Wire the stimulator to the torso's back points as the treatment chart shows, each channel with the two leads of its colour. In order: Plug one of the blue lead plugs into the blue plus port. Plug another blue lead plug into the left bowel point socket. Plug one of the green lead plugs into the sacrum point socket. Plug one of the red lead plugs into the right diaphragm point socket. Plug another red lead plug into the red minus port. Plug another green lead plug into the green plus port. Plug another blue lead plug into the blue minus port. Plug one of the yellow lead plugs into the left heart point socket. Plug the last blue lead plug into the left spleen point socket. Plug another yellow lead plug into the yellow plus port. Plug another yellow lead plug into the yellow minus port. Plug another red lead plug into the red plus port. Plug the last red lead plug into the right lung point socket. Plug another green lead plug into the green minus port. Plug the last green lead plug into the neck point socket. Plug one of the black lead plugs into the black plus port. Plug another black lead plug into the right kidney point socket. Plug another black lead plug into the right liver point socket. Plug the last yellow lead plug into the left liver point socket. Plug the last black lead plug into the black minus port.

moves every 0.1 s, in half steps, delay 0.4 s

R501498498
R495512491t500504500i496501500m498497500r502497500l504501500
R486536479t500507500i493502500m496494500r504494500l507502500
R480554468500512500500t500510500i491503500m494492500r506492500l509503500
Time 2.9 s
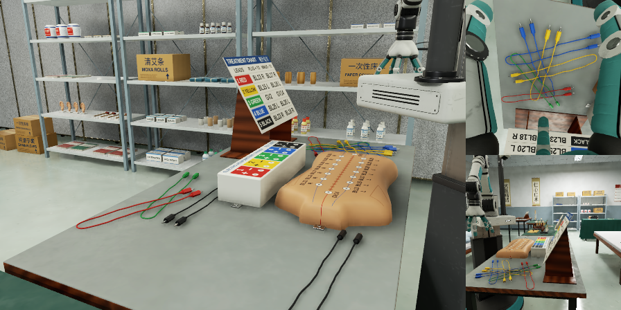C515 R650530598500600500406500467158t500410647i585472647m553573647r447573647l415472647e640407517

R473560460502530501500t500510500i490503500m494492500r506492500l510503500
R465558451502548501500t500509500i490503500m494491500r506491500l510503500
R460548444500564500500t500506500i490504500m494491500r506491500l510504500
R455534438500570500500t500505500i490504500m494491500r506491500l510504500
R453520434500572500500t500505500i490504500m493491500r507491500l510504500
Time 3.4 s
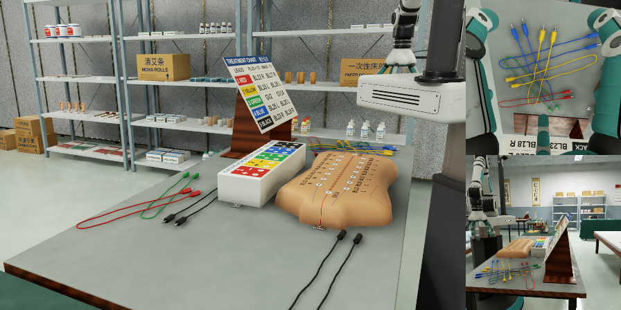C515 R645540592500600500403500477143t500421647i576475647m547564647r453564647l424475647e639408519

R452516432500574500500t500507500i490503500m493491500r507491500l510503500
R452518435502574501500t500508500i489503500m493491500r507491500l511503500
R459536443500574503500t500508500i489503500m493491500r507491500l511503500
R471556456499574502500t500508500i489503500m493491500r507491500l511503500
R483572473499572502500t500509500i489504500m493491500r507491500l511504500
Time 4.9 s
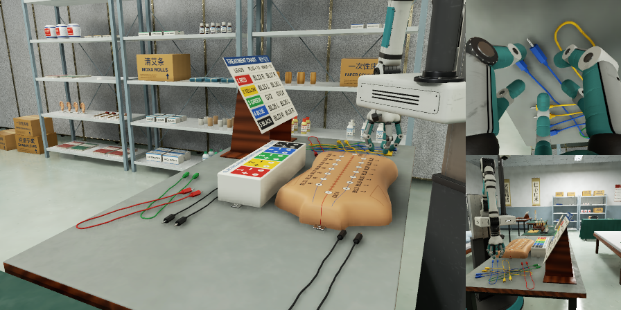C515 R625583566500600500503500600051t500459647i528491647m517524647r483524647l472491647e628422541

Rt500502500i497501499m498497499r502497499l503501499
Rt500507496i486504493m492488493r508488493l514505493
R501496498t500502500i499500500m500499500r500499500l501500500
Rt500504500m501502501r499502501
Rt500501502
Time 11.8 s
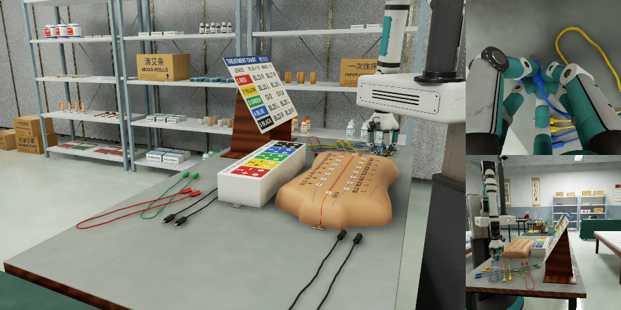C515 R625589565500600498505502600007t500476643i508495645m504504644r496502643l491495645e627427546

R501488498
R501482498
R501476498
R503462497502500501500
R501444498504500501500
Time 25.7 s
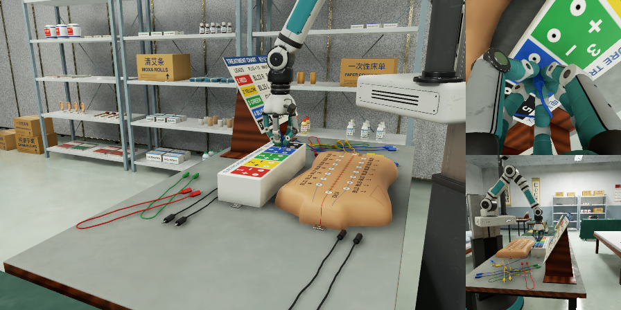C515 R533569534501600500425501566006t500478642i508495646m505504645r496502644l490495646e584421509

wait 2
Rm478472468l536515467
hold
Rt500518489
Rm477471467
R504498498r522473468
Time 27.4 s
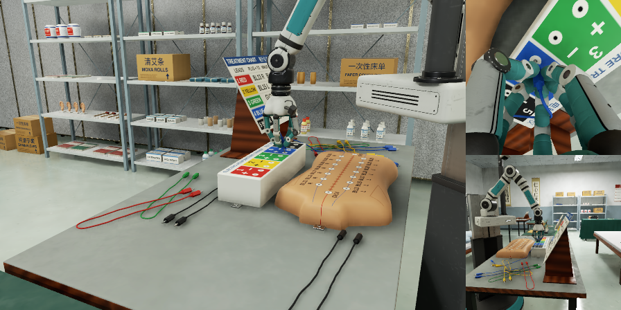C515 R533570534500600500425500566005t500479642i508495646m505504645r496502644l490495646e583422509

R511506493
R511510493500498500500
R509516495
R508520494
R508524494
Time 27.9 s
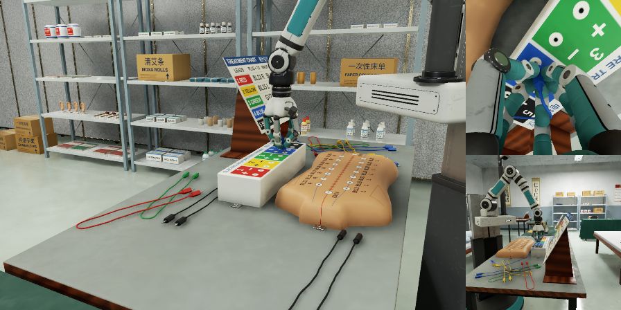C515 R534570533500600500425500566005t500479642i508496646m505504645r496502644l490495646e583422509

R509526495t500517490
hold
Rt500516491
hold
hold
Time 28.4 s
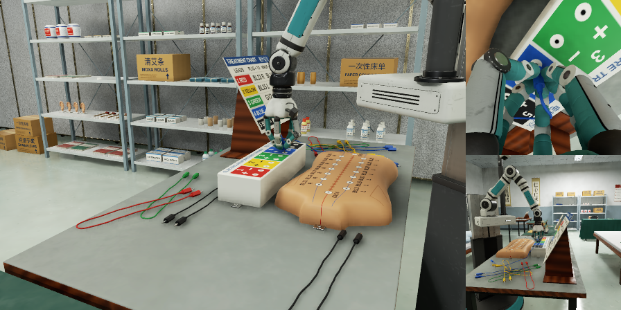C515 R534571533500600500424500565005t500480641i508496646m504505646r496503644l490496646e583422509

R507518495502500501500
R505512494503500503500
R506506492506500508500
R509504492510500513500
R511502493515500517500
R511502493516500518500
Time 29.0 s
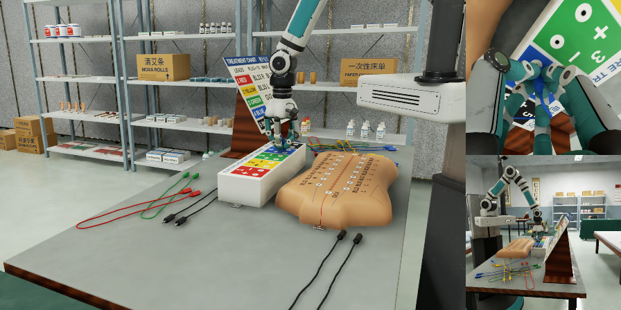C515 R534571533499600501424498565005t500480641i508496646m504505646r496503644l490496646e583422509

R509504492510500513500
R507510495
R505512497502500501500
R505514497
R505516497
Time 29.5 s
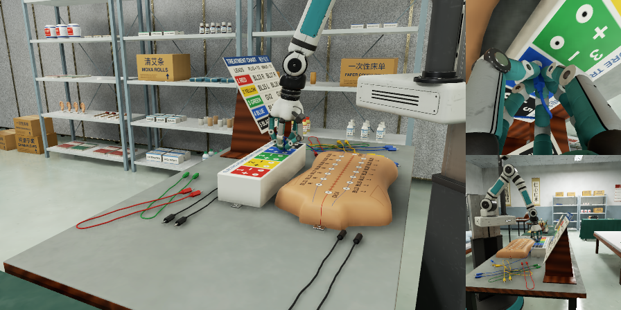C515 R535571532486598512425481564005t500479641i508496646m505504646r496503644l490495646e586419505

R504516498
hold
hold
R503506497t500516491i465513467m478471467r522473469l536513467
R503500497t500512496i475509479m484480479r515482481l526510479
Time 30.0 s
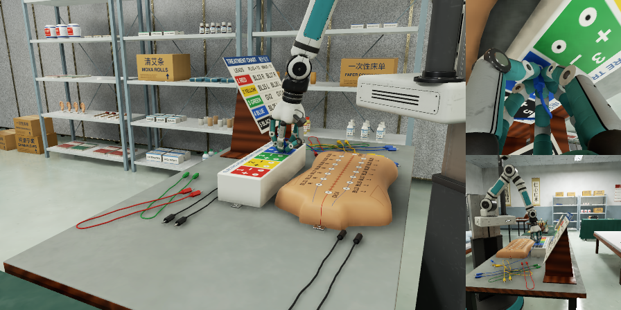C515 R535573532485598513426480564005t500480641i508496646m505505646r496503644l490496646e585420506

R505498497t500505502i496503494m498498495r502501496l506503494
Rt500500505i510498500m507511501r493513502l492499500
R507500495i511497501m507511501r492514502l491498500
R507500495t500499503r491514503
R507498495r493511502
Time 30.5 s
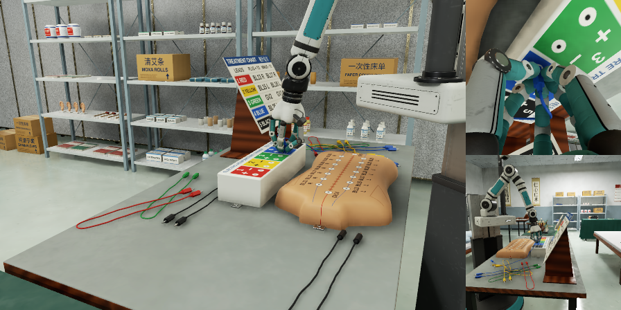C515 R535572532485598513425480564007t500479643i509496646m505506646r495504645l489496646e585419505

R507496495
R505492497498500499500t500499500
R504488498495500496500
R502482501492500491500r500501500
R502474501489500486500r501499500
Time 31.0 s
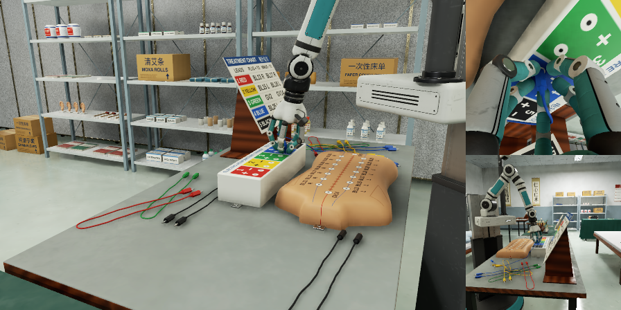C515 R536572531485598513425480564028t500479647i520494647m512516647r486520647l481494646e586419505

R500466500485500483500r502498500
R500460500485500483500r502497500
R500458500490500490500
R502456501r502498500
R503450500
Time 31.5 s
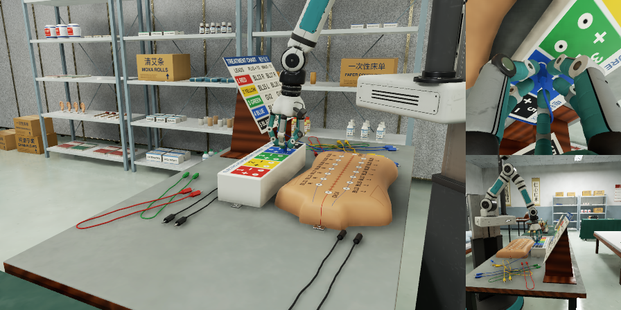C515 R537567531495600505424493565028t500479647i520493647m512517647r486520647l480494646e588417505

R504448498r501498500
R503456497
R501468498r500499500
hold
R503496500
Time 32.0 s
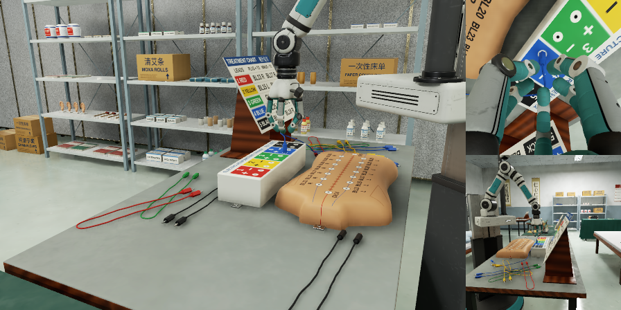C515 R537553531500600500424499565026t500479647i520493647m512517647r488517647l480494646e595412502

R503498500
hold
B500499500
B498492500
B496478500
B493463500
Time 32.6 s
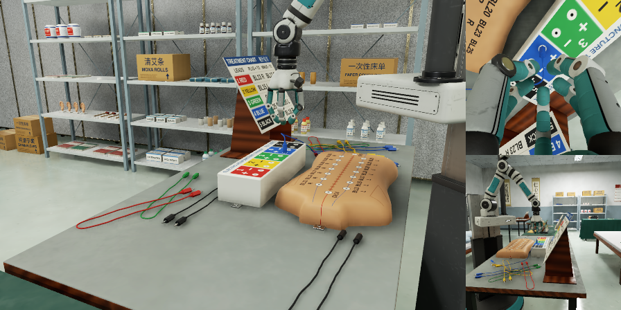C515 R537550531500600500424500565025t500479647i520493647m512517647r488517647l480494646e598411501

B491452500
B490447499
B490446499
B490451500
B492460500
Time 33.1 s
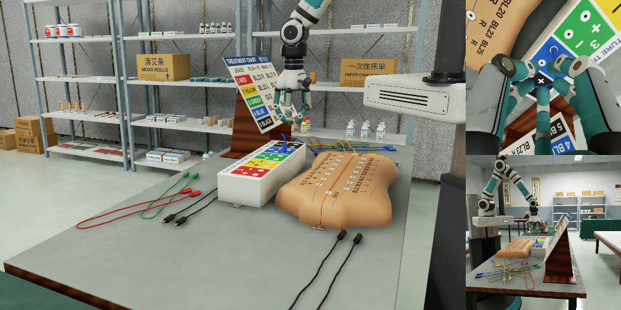C515 R548550532500600500424500565025t500479647i520493647m512517647r488517647l480494646e613410503

B495473500
B498488500
hold
hold
hold
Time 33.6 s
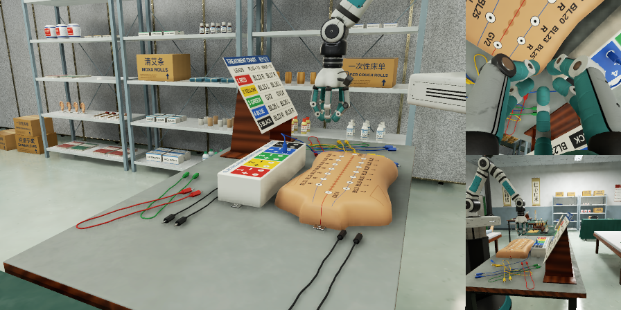C515 R575550536500600500424499565025t500479647i520493647m512517647r488517647l480494646e636411507

hold
hold
hold
hold
R526500509
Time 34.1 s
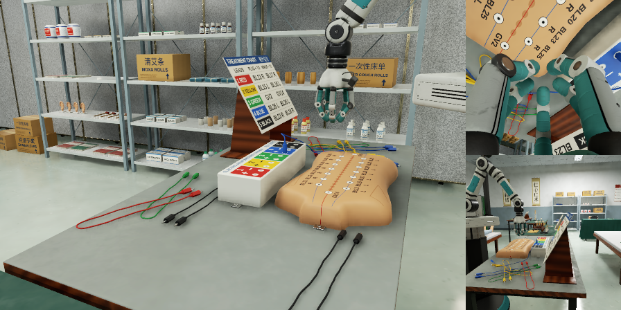C515 R576550536500600500424500565025t500479647i520493647m512517647r488517647l480494646e637411507

R556500520
R582498533500506500500
R598498538500512500500
R610498543500516500500
R614500544500520500500
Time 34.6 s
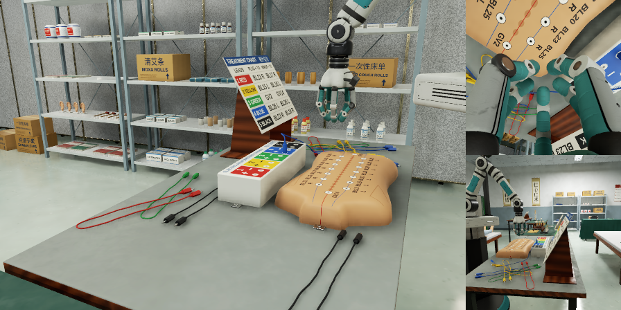C515 R581550539500600500424500565026t500479647i520493647m512517647r488517647l480494646e640409507

R616500545500522500500
R616506545501522498500
R608528541501522498500
R592556536501522498500
R565586527500522497500
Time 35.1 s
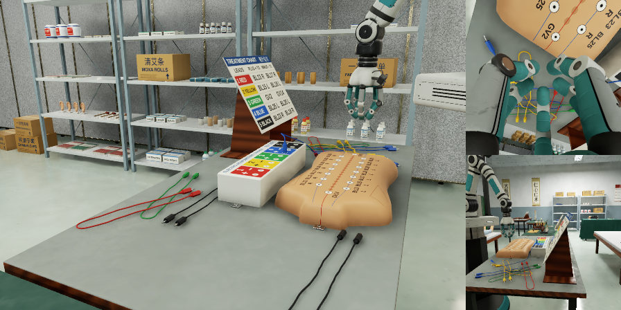C515 R607550549499600500434500575026t500479647i520493647m512517647r488517647l480494646e654405509

R540606517500522497500
R522604508501522498500
R515588504503520500500
R512566502503514500500
R510544500500510500500
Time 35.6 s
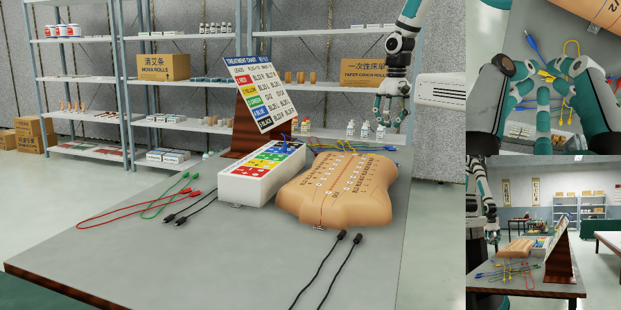C515 R631565559499600499451501587026t500479647i520493647m512517647r488517647l480494646e652412526

R506522499
hold
R501500498
hold
Rt500489500
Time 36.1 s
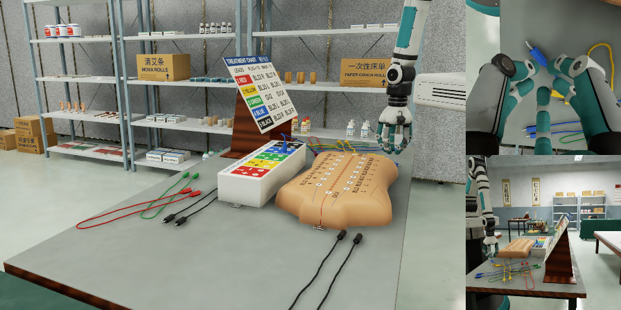C515 R634584560500600499464501593026t500479647i520493647m512517647r488517647l480494646e646423540

Rt500488499
Rt500487499
Rt500488500
hold
hold
